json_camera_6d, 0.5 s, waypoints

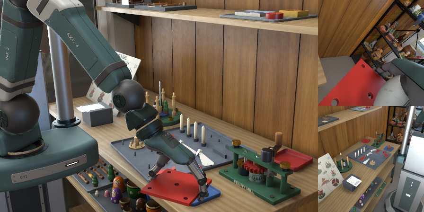R 44 186 888, 3 95 32, 87 14 -48, 96, tips 16 -21 118, 21 111 121, 5 107 125. Base. Camera 637, -3 -95 -31
{"arm": {"position": [0.044, 0.186, 0.888], "rotation": [0.494, -0.292, 0.819, 0.869, 0.136, -0.476], "gripper": 0.096, "thumb": [0.016, -0.021, 0.118], "index": [0.021, 0.111, 0.121], "middle": [0.005, 0.107, 0.125]}, "base": [0.000, 0.000, 0.000]}

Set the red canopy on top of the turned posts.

{"arm": {"position": [0.042, 0.184, 0.890], "rotation": [0.487, -0.296, 0.822, 0.873, 0.130, -0.470], "gripper": 0.096, "thumb": [0.014, -0.018, 0.119], "index": [0.021, 0.106, 0.123], "middle": [0.004, 0.101, 0.126]}, "base": [-0.105, 0.001, -0.013]}
